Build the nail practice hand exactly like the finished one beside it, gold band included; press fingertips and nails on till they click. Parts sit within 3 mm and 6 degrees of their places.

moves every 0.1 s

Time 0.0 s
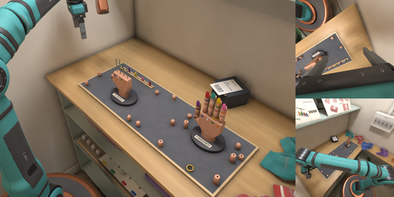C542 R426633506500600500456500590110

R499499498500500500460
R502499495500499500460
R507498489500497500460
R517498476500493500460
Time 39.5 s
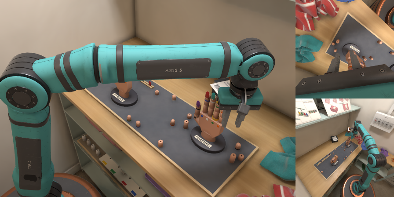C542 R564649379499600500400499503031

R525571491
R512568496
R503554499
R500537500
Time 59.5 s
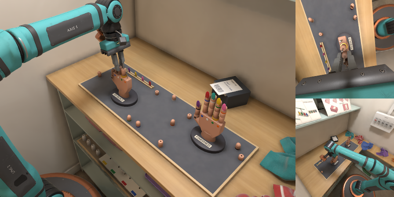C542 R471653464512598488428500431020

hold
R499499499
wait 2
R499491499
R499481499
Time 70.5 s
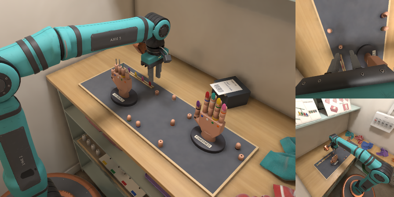C542 R507668464500600499428499431031

R508545510
R502531504
R500517501
hold
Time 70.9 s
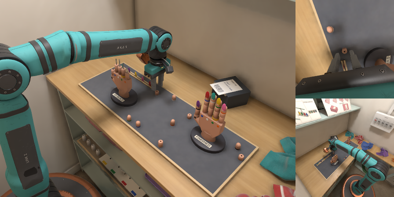C542 R509680467500600499428500431031

hold
R500499499
hold
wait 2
R500501499
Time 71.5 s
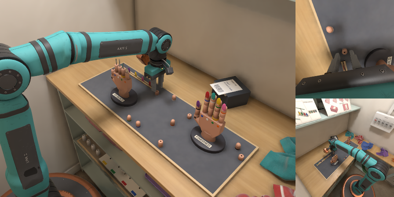C542 R509681467500600500428500431031

R500505499
R500510499
R500514500
R500514500
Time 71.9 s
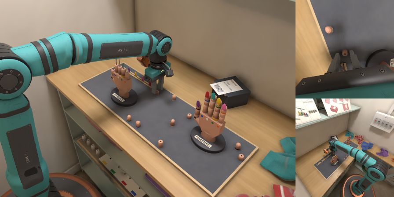C542 R510685467500600500428500431031

R499512499
R499507499
hold
hold
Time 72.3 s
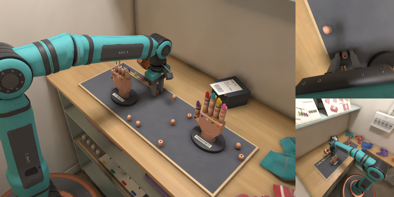C542 R510687467500600500428500431031

R500499499500500500469
hold
hold
hold
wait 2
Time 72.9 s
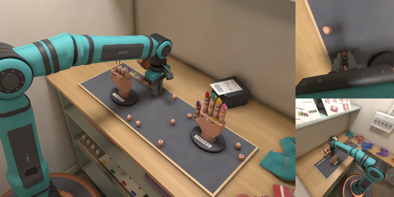C542 R510687467500600499428500431017

hold
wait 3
R499490499
R499479499
R498459500
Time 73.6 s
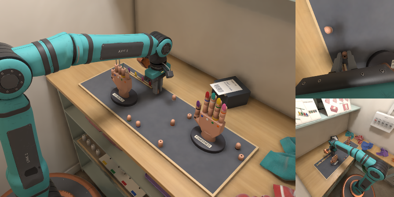C542 R510684467500600500428500431017

R495443500
R484430500
R471425500
R455427500
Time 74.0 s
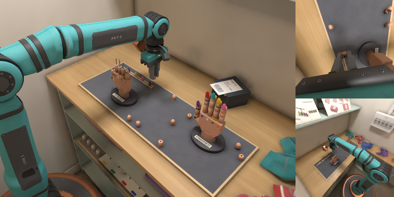C542 R504662467500600500428500431017

R443430501
R435435501
R432439501
R432448501
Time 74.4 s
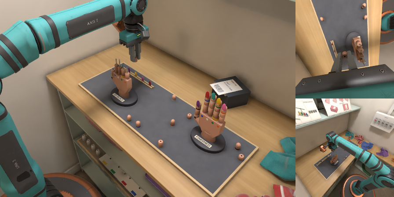C542 R484642468501600500428500431017

R436459501
R449477500
R465491500
R481500500
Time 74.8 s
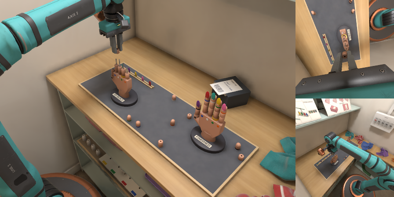C542 R469634468500600499428500431017

hold
R496501499
R498500499
hold
hold
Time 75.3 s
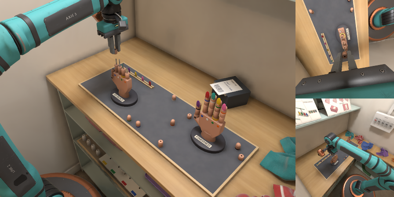C542 R467635468500600500428500431017

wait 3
R500501499
R500503499
R500508499
R500512499
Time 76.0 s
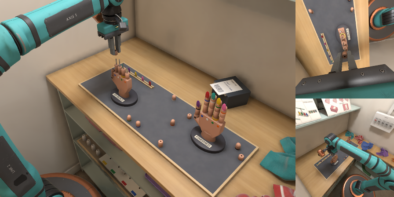C542 R467637468500600500428500431017

R499514499
R499515499
R499512499
R499509499
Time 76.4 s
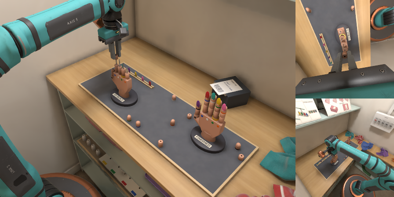C542 R467641468500600499428500431017

hold
hold
hold
hold
R500505499
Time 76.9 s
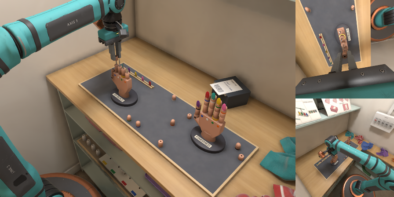C542 R467642468500600500428500431017

R500510499
R500514499
R499514499
R499510499
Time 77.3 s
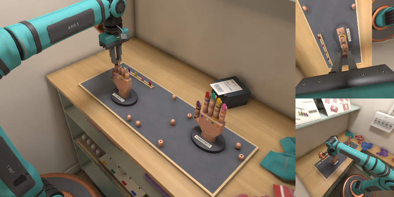C542 R467647468500600499428500431017

R499506499
hold
hold
R499499499500500500510
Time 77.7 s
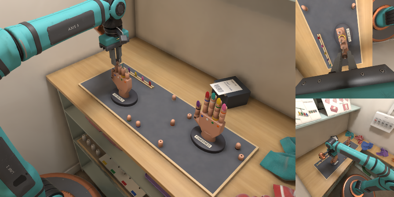C542 R467648468500600500428500431017

R499499499500500500509
hold
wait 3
R500490499
R500481498
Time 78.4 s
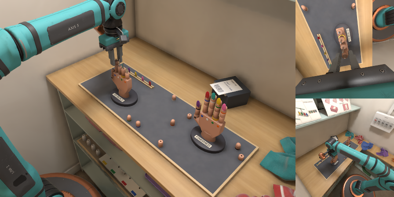C542 R467648468500600499428500431026

R502472495
R504469490500500500505
R512475478
R519485464
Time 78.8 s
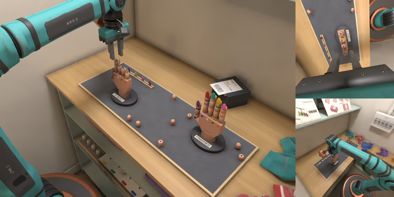C542 R469639465500600500428500431031

R529493448
R535497436
R540502428
R541508425
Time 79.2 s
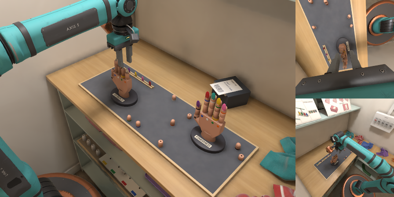C542 R480638447500600500428500431031

R541520426
R539532429
R537545433
R534553437
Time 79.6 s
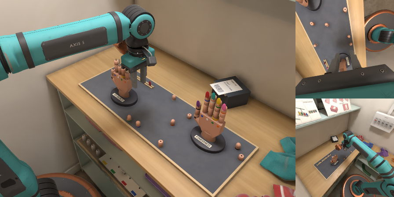C542 R493646425499600500428500431031

R532558440
R531560442
R531560444
R529557447
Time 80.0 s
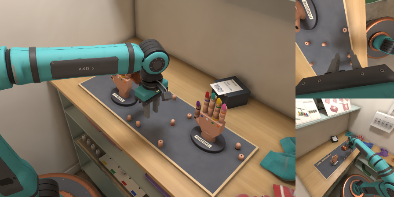C542 R503665406499600500428500431031

R523547457
R516534468
R509520481
hold
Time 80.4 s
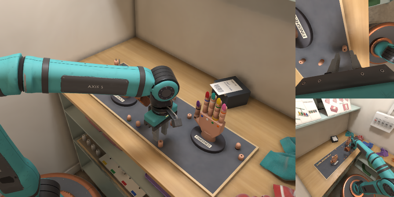C542 R510678394500600500428500431031

hold
hold
hold
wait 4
R499502500
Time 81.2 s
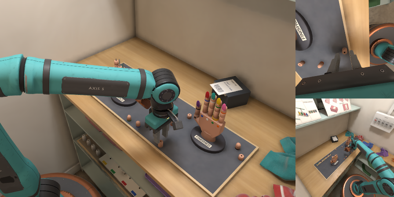C542 R510679394500600499428500431031

R500506500
R500512500
R500516500
R499516500
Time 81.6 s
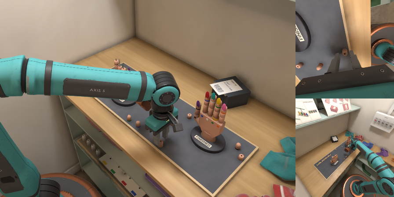C542 R511682394500600499428500431031

R499513500
hold
hold
hold
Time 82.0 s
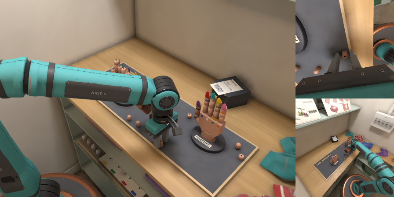C542 R511686394500600499428500431031

R499500500501500500469
hold
R499499500
hold
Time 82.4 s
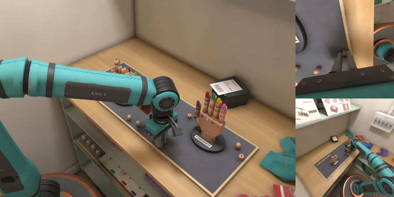C542 R511686394500600500428500431016

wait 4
R499499501
hold
hold
hold
R498490502
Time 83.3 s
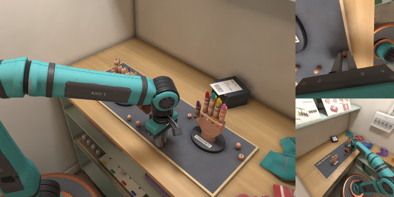C542 R511686394500600500428500431016

R496479506
R490461517
R483447529
R476438541
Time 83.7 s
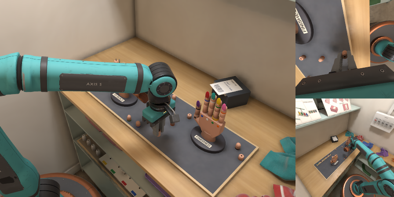C542 R507674400500600500428500431016

R470436550
R467437556500500500500
R466438559
R466439559
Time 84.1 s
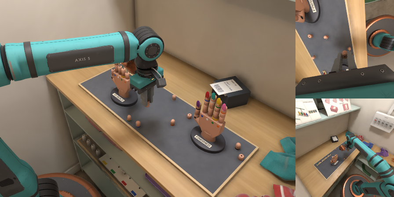C542 R497654418501600499428500431016

R465440560
R464443561
R463447564
R461460569
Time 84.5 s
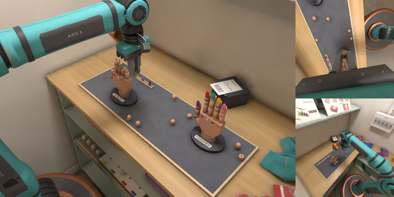C542 R486636437501600499428500431016

R459473572
R460486568
R465493560
R474498545
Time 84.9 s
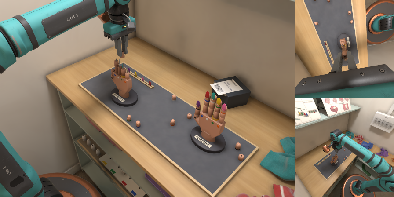C542 R474631459501600499428500431016

R482499530
hold
R495500506
hold
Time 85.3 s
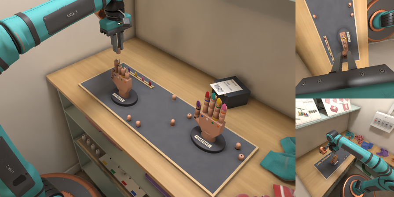C542 R471631464500600500428500431016

hold
R500499500
hold
hold
R499499499
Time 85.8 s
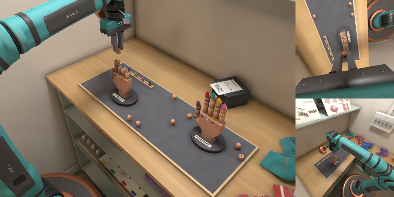C542 R471631464500600500428500431016

hold
hold
R499499498
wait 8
R500501499
R500504498
R500508498
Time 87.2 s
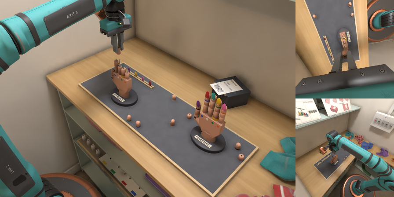C542 R471631464500600500428500431016

R500512498
R500515498
R500516499
R499513499
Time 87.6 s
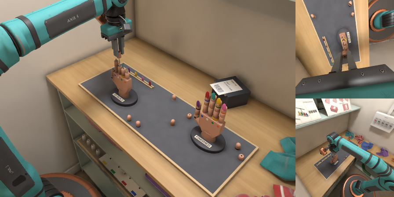C542 R471636464500600500428500431016

R499509499
hold
hold
hold
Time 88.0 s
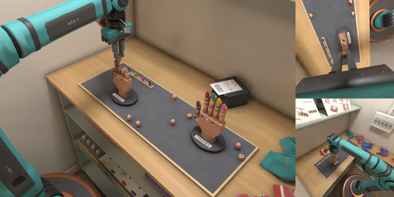C542 R471639464500600500428500431016

hold
R499502499
R499507499
R499513499
R499518499
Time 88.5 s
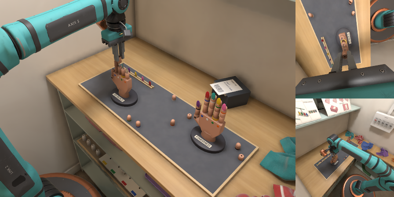C542 R471642464500600500428500431016

R499518499
R499514499
R500508499
hold
